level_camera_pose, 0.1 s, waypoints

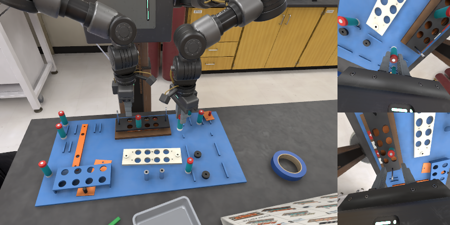R -120 526 570, 0 100 -1, 12 -1 -99, 41. L 69 543 548, 0 100 0, -49 1 87, 20. Base. Camera 662, 3 69 73, 100 -5 0
R470632392500600499512499401041 L517636387500600500451501587020 B500500500

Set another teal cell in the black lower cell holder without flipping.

R462631391499600500514500401041 L509634390500600500463500593001
